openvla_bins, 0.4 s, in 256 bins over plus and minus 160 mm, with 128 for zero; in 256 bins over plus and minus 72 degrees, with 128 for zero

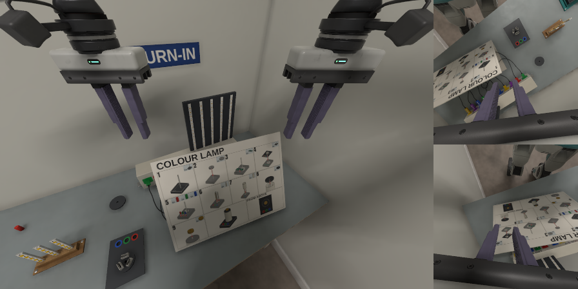R 190 -29 340, 0 76 65, -100 0 0, 32. L -190 -29 341, 0 75 66, -100 0 0, 32. Base. Head 0 41. Camera 558, 0 -75 -66

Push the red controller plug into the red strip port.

done
